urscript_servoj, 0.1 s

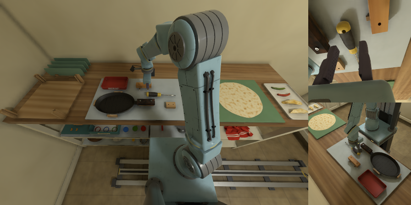R joints -28 26 0 103 -15 60 101, 491 229 111, -1 1 -100, 100 0 -1, 37. Torso joints 475. Camera 11 185 590, 55 0 -83, 1 -100 0
servoj([-0.4878, 0.4511, -0.0041, 1.7931, -0.2686, 1.0508, 1.7666])
rq_move(124)
set_torso([0.475])

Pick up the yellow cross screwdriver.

servoj([-0.4849, 0.4490, -0.0025, 1.7968, -0.2670, 1.0469, 1.7616])
